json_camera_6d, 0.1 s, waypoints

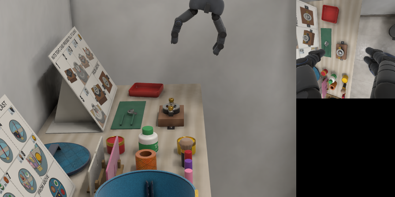R 161 -186 1619, -20 86 47, 98 21 2, 120, tips 0 -73 177, 15 69 178, -15 69 178. Base. Camera 1459, -5 -93 -36
{"arm": {"position": [0.161, -0.186, 1.619], "rotation": [0.080, -0.464, 0.882, 0.977, 0.214, 0.024], "gripper": 0.120, "thumb": [0.000, -0.073, 0.177], "index": [0.015, 0.069, 0.178], "middle": [-0.015, 0.069, 0.178]}, "base": [0.000, 0.000, 0.000]}

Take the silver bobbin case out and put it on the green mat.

{"arm": {"position": [0.128, -0.154, 1.610], "rotation": [0.080, -0.458, 0.885, 0.976, 0.217, 0.024], "gripper": 0.084, "thumb": [0.000, -0.059, 0.177], "index": [0.015, 0.046, 0.176], "middle": [-0.015, 0.046, 0.176]}, "base": [0.000, 0.001, 0.000]}
